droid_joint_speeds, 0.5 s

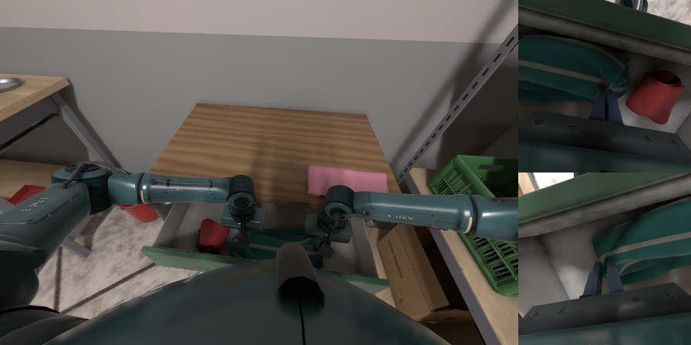R joints 69 36 -105 105 -111 70 -106, 365 -132 720, -7 -1 -100, 0 100 -1, 11. L joints 59 31 -92 104 62 -80 76, 361 93 725, -6 0 -100, 0 100 0, 3. Torso joints 367. Base. Camera 108 12 1294, 67 10 -73, 15 -99 0

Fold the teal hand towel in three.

[0.11, 0.04, 0.05, 0.13, 0.07, 0.11, 0.04, 1.00, 0.12, 0.03, 0.03, 0.11, 0.12, -0.09, 0.04, 1.00, -0.001, 0.000, 0.000, 0.000]
